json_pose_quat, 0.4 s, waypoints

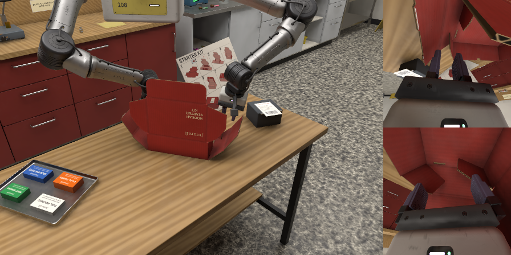R 246 57 92, -12 0 -99, 99 6 -12, 94. L 294 356 156, -18 -12 -98, -15 -98 15, 27. Base. Camera 1319 316 740, -84 -8 -53, -10 100 0
{"right": {"position": [0.246, 0.057, 0.092], "rotation": [0.043, -0.684, -0.726, 0.043], "gripper": 0.094}, "left": {"position": [0.294, 0.356, 0.156], "rotation": [0.069, 0.991, -0.083, -0.085], "gripper": 0.027}, "base": [0.000, 0.000, 0.000]}

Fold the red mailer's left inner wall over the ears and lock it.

{"right": {"position": [0.245, 0.057, 0.088], "rotation": [0.049, -0.682, -0.728, 0.050]}, "left": {"position": [0.324, 0.446, 0.129], "rotation": [0.199, 0.976, -0.085, -0.017]}}
